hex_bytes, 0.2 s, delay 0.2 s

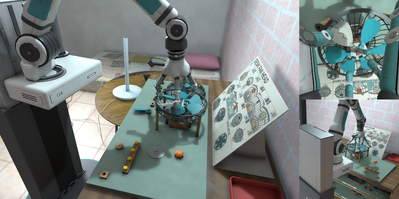R 101 402 703, 5 100 1, 96 -5 28, 92, tips 0 -60 147, 109 -35 133, 30 41 147, -30 42 147, -109 -36 132. Base. Camera 567, 0 52 85, 100 0 0

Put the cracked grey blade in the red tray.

80B80081D8008008009EE80085B8008008008007D57BF79382B7BC793800800800800800800
